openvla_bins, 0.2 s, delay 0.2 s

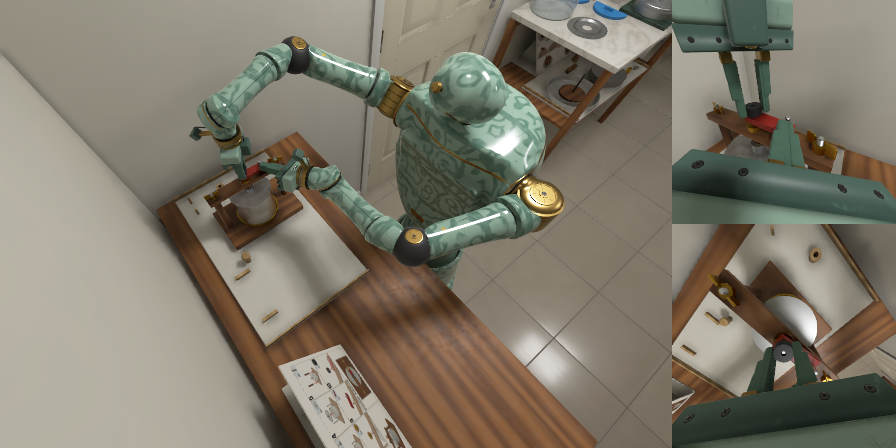R -265 -150 965, 2 50 87, -9 -86 49, 24. L -207 -166 990, -91 -25 32, 41 -65 64, 0. Base. Camera 1004, -2 -49 -87

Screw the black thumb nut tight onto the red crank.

128 128 128 129 161 183 0 129 128 128 128 128 128 0 128 128 128
